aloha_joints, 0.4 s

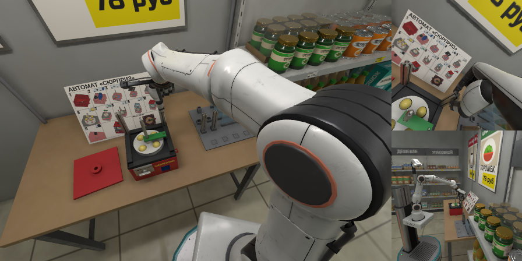R joints -44 9 100 -26 41 13, 523 431 237, 0 1 -100, 87 49 0, 10, tips 21 43 176, 22 85 178, 10 64 89, -15 61 80, -31 59 72. Torso joints 428. Base. Camera 16 173 722, 63 12 -77, 19 -98 0
[-0.767, 0.159, 1.741, -0.447, 0.724, 0.235, 0.07, 0.021, 0.043, 0.176, 0.022, 0.085, 0.178, 0.010, 0.064, 0.089, -0.015, 0.061, 0.080, -0.031, 0.059, 0.072, 0.428, 0.000, 0.000, 0.000]

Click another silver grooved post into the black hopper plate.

[-0.766, 0.151, 1.729, -0.445, 0.746, 0.219, 0.16, 0.021, 0.035, 0.176, 0.022, 0.096, 0.178, 0.009, 0.062, 0.101, -0.014, 0.058, 0.091, -0.030, 0.056, 0.081, 0.428, 0.000, 0.000, 0.000]
